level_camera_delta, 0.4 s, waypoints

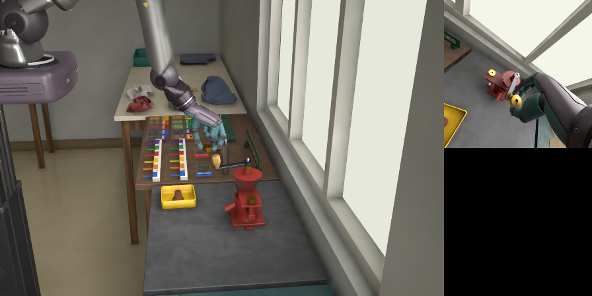R -40 504 1241, 0 100 0, 100 0 2, 23, tips 15 26 124, 24 64 125, 6 65 125, -10 42 56, -22 42 51. Base. Camera 751, 0 38 92, 100 0 0

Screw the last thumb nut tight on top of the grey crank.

R607508507500492500485t501511497i499494499m501495498r500500500l501499501 B500500500
